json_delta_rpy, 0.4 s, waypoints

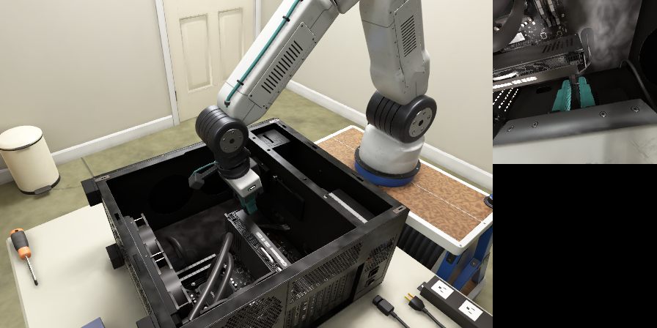R 696 -82 169, -26 2 -97, -7 -100 0, 17. Camera 1045 389 721, -47 -65 -60, -80 59 -1

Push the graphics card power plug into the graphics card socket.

{"arm": {"position": {"x": 7.4, "y": -0.7, "z": 0.8}, "rotation": {"roll": 0.0, "pitch": -1.1, "yaw": 0.0}, "grip": 0.12}}
